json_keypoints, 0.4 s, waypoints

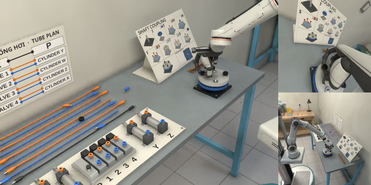R 596 125 79, 0 0 -100, 92 -40 0, 4, tips 13 48 155, 36 82 156, 9 64 98, -14 59 88, -31 58 79. Base. Camera -411 1035 880, 73 -39 -56, -50 -87 -4
{"arm": {"points": [596.7, 124.8, 198.5, 585.6, 129.5, 78.6, 607.2, 120.0, 78.5], "thumb": [12.8, 47.7, 155.3], "index": [36.1, 81.7, 156.2], "middle": [8.8, 63.6, 98.4], "ring": [-14.0, 58.9, 88.4], "little": [-31.1, 58.0, 79.1]}, "base": [0.0, 0.0, 0.000]}

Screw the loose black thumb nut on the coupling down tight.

{"arm": {"points": [596.3, 124.7, 197.7, 586.8, 128.6, 77.7, 605.1, 120.6, 77.7], "thumb": [25.9, 52.4, 152.3], "index": [27.2, 78.4, 153.0], "middle": [8.8, 63.6, 98.5], "ring": [-14.0, 58.9, 88.6], "little": [-30.3, 58.1, 78.3]}, "base": [0.1, 0.1, 0.000]}
